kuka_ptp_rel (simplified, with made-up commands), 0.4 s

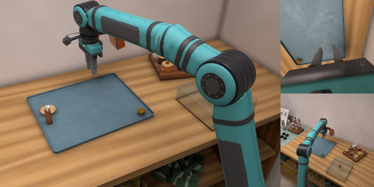R joints -39 18 77 0 85 103, 671 487 124, 0 -1 -100, 90 43 0, 32. Base. Camera -353 460 748, 80 -13 -59, -13 -99 4

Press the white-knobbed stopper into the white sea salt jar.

PTP_REL {A1 -6.83, A2 1.83, A3 -2.57, A4 -0.01, A5 0.76, A6 6.83}
